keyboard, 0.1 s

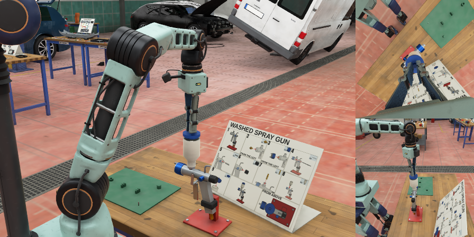R 43 400 1159, 0 100 1, -38 -1 92, 11. Base. Camera 743, 0 31 95, 100 0 0

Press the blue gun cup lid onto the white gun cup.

> x11
